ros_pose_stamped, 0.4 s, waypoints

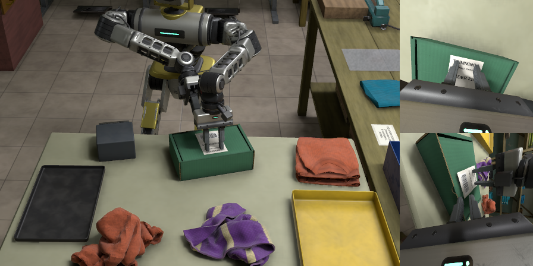R 517 198 915, 78 39 -49, 44 22 87, 14. L 633 275 889, 16 8 -98, 45 -89 0, 34. Base. Camera 2009 523 1916, -80 -17 -57, -21 98 0
right_pose: {position: {x: 0.5175, y: 0.1983, z: 0.9146}, orientation: {x: 0.455, y: 0.735, z: 0.429, w: 0.263}}
right_gripper: {position: 0.0140}
left_pose: {position: {x: 0.6328, y: 0.2752, z: 0.8886}, orientation: {x: -0.969, y: -0.231, z: -0.085, w: 0.019}}
left_gripper: {position: 0.0340}
base: {forward: 0.0000, left: 0.0000, turn_left: 0.000}

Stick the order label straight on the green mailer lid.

right_pose: {position: {x: 0.5235, y: 0.1310, z: 0.9299}, orientation: {x: 0.487, y: 0.791, z: 0.314, w: 0.196}}
right_gripper: {position: 0.0900}
left_pose: {position: {x: 0.6183, y: 0.2678, z: 0.8947}, orientation: {x: -0.969, y: -0.231, z: -0.083, w: 0.020}}
base: {forward: 0.0002, left: 0.0002, turn_left: 0.000}
